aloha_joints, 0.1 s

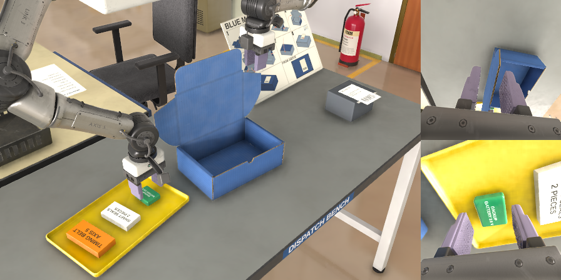R joints 60 45 -114 108 50 -57 -108, 349 -223 867, 0 0 -100, 13 -99 0, 57. L joints 37 53 -65 141 57 -100 -13, 289 207 1062, -2 1 -100, 100 -2 -2, 30. Torso joints 530. Base. Camera 1162 -639 1648, -65 50 -58, 62 78 -2
[0.641, 0.925, -1.130, 2.459, 0.992, -1.751, -0.232, 0.32, 1.039, 0.785, -1.988, 1.877, 0.870, -1.000, -1.886, 0.61, 0.530, 0.000, 0.000, 0.000]

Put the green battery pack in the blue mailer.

[0.641, 0.926, -1.130, 2.459, 0.992, -1.751, -0.232, 0.32, 1.003, 0.765, -1.993, 1.831, 0.843, -0.970, -1.881, 0.61, 0.530, 0.000, 0.000, 0.000]
